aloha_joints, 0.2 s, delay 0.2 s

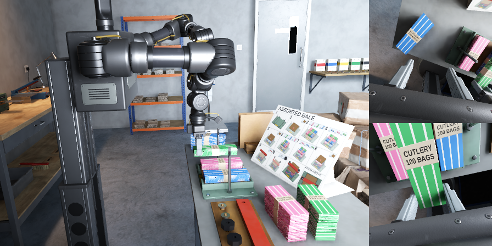R joints 90 -1 -116 109 -65 -7 17, 390 -25 139, 0 -1 -100, 2 -100 1, 48. L joints 115 37 -116 121 -71 11 1, 460 259 305, 0 0 -100, 18 -98 0, 67. Torso joints 911. Base. Camera 306 -1191 583, 2 96 -27, 100 -3 -3
[2.003, 0.648, -2.023, 2.109, -1.241, 0.197, 0.024, 0.61, 1.578, -0.016, -2.023, 1.898, -1.142, -0.130, 0.289, 0.44, 0.911, 0.000, 0.000, 0.000]

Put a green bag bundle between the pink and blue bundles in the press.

[2.002, 0.647, -2.022, 2.109, -1.241, 0.197, 0.025, 0.61, 1.470, -0.025, -2.084, 1.801, -1.096, -0.214, 0.211, 0.39, 0.911, 0.000, 0.000, 0.000]
